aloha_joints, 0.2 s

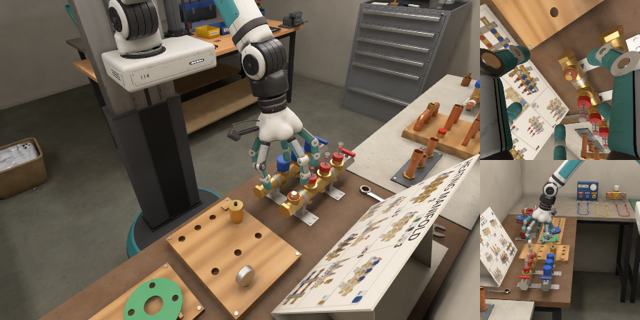R joints -6 36 105 0 23 -92, 656 59 162, 28 3 -96, -13 99 -1, 117, tips 0 -69 146, 61 -20 147, 38 53 147, -38 53 147, -62 -20 147. Torso joints 785. Base. Camera 997 -326 585, -64 47 -61, 62 78 -5
[-0.097, 0.629, 1.827, 0.003, 0.395, -1.612, 0.74, 0.000, -0.069, 0.146, 0.061, -0.020, 0.147, 0.038, 0.053, 0.147, -0.038, 0.053, 0.147, -0.062, -0.020, 0.147, 0.785, 0.000, 0.000, 0.000]

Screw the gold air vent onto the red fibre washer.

[-0.080, 0.602, 1.921, -0.019, 0.252, -1.639, 0.62, 0.000, -0.062, 0.146, 0.050, -0.016, 0.147, 0.031, 0.043, 0.147, -0.031, 0.044, 0.147, -0.051, -0.016, 0.147, 0.785, 0.000, 0.000, 0.000]
